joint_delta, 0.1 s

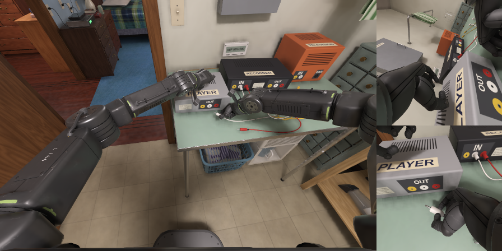R joints 93 43 -118 89 84 -30 87, 596 -145 34, -10 64 -76, 88 -30 -37, 2, tips 15 28 90, 16 47 91, 6 37 53, -9 36 47, -18 35 43. L joints 73 10 -78 64 39 -25 7, 708 -82 131, 61 -13 -78, -41 79 -45, 13, tips 14 -21 90, 14 -57 91, 5 -36 63, -8 -34 56, -18 -33 50. Torso joints 742. Base. Head 0 50. Camera 129 -1 530, 64 0 -77, 0 -100 0

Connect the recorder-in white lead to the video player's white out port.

R507491497508502469632498t502515491i503485490m500500501r500500500l500500500 L496496497493497503498500t500500500i500500500m500500500l500500500 B500500500 E500500
